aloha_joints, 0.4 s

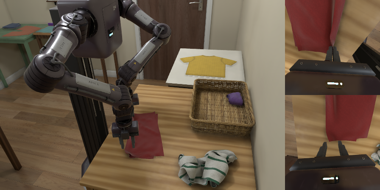R joints 69 78 -115 119 -49 -24 13, 280 -325 73, 1 0 -100, 94 33 1, 37. L joints 63 -9 -125 96 -67 -35 128, 194 -48 22, 10 3 -99, -94 -33 -10, 2. Torso joints 823. Base. Camera 620 -1000 820, -29 79 -54, 95 30 -8
[1.092, -0.160, -2.184, 1.683, -1.161, -0.612, 2.234, 0.02, 1.199, 1.367, -2.004, 2.076, -0.860, -0.426, 0.232, 0.34, 0.823, 0.000, 0.000, 0.000]

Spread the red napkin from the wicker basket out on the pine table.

[1.092, -0.162, -2.184, 1.684, -1.165, -0.614, 2.239, 0.21, 1.199, 1.367, -2.004, 2.076, -0.860, -0.426, 0.232, 0.34, 0.823, 0.000, 0.000, 0.000]
